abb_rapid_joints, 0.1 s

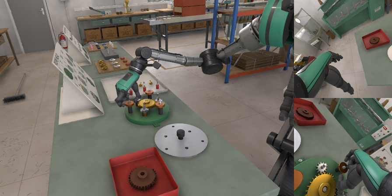R joints 14 48 22 85 56 -73 -20, 494 -553 55, 0 0 -100, 100 2 0, 30, tips 16 16 107, 16 78 108, 6 44 74, -10 40 66, -22 39 59. L joints 105 29 -78 115 65 -98 82, 461 1 264, 0 0 -100, -100 0 0, 96, tips 15 12 123, 21 -106 124, 4 -106 125, -13 -107 122, -28 -104 102. Torso joints 234. Camera 891 87 468, -54 -71 -46, -77 63 -6
T_ROB_R: MoveAbsJ [13.6,48.0,22.2,85.0,55.8,-73.3,-20.3], vmax, fine, tool0;
T_ROB_R: g_MoveTo 29.7;
T_ROB_R: Set_thumb [15.8,16.0,106.9];
T_ROB_R: Set_index [16.0,77.7,107.5];
T_ROB_R: Set_middle [6.2,43.7,74.3];
T_ROB_R: Set_ring [-10.1,40.1,66.2];
T_ROB_R: Set_little [-21.6,38.9,59.1];
T_ROB_L: MoveAbsJ [105.0,28.6,-78.4,114.9,64.9,-97.5,81.9], vmax, fine, tool0;
T_ROB_L: g_MoveTo 96.0;
T_ROB_L: Set_thumb [15.1,12.0,123.1];
T_ROB_L: Set_index [21.1,-105.7,124.2];
T_ROB_L: Set_middle [4.0,-106.2,125.3];
T_ROB_L: Set_ring [-12.5,-106.8,121.6];
T_ROB_L: Set_little [-28.1,-104.4,102.2];
Set_torso [234.0];

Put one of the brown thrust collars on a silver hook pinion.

T_ROB_R: MoveAbsJ [13.6,47.9,22.2,85.1,55.8,-73.3,-20.2], vmax, fine, tool0;
T_ROB_R: g_MoveTo 28.0;
T_ROB_R: Set_thumb [16.3,18.4,106.3];
T_ROB_R: Set_index [16.5,74.7,107.5];
T_ROB_R: Set_middle [6.2,43.7,74.4];
T_ROB_R: Set_ring [-10.2,40.1,66.3];
T_ROB_R: Set_little [-21.1,39.2,58.8];
